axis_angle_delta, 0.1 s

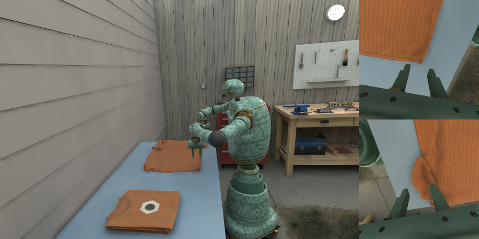R 356 -211 106, -1 0 -100, 100 2 -1, 45. L 404 236 111, 0 1 -100, -100 0 0, 38. Base. Camera 317 1478 723, 15 -96 -25, -99 -13 -7

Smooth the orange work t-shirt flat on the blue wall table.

right position: -0.4 0.1 -2.2; rotation: 0.59 -0.75 0.30 0.1
left position: -0.1 0.0 -2.2; rotation: -0.34 -0.94 -0.01 0.2
base: 0.0 0.0 0.0
